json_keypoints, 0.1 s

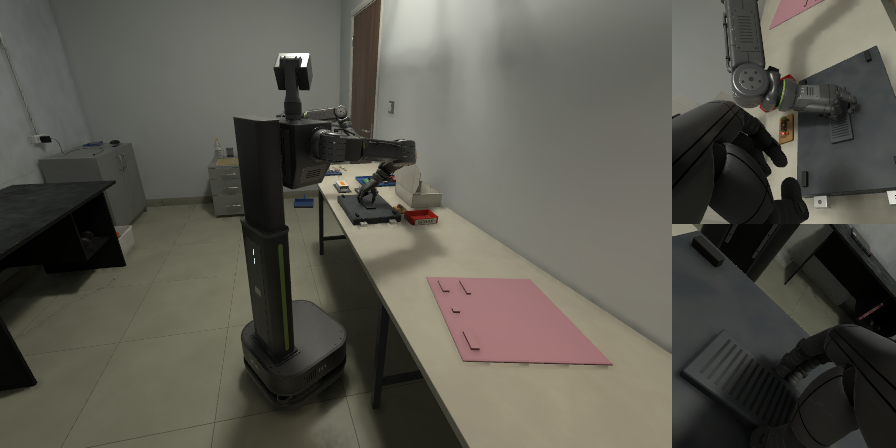R 448 -41 47, 0 0 -100, -86 50 0, 43, tips 13 11 104, 20 67 105, 6 67 105, -8 35 47, -18 35 43. L 518 154 266, 0 1 -100, 2 100 1, 5, tips 15 -27 91, 15 -52 92, 5 -36 62, -8 -33 55, -18 -33 50. Base. Camera -643 -1001 572, 62 67 -41, 74 -67 1
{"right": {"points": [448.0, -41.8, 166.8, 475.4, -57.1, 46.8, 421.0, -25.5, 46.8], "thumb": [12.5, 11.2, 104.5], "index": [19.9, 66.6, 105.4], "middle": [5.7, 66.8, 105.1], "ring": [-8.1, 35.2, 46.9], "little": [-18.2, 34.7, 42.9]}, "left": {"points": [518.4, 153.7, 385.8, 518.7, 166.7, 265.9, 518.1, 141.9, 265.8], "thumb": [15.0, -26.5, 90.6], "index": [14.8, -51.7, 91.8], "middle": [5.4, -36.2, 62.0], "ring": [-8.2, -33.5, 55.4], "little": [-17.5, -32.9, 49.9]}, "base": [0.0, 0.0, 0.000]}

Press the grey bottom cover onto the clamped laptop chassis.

{"right": {"points": [448.3, -41.8, 165.4, 469.3, -53.4, 45.4, 427.6, -29.2, 45.4], "thumb": [13.6, 29.8, 101.5], "index": [19.0, 57.1, 104.2], "middle": [5.4, 57.4, 103.1], "ring": [-8.2, 34.4, 47.6], "little": [-18.0, 34.7, 42.8]}, "left": {"points": [519.0, 153.8, 385.8, 519.3, 166.7, 265.9, 518.7, 141.9, 265.7], "thumb": [15.1, -26.6, 90.6], "index": [15.0, -51.5, 92.0], "middle": [5.3, -36.3, 62.2], "little": [-17.3, -32.9, 50.0]}, "base": [0.1, 0.0, 0.000]}
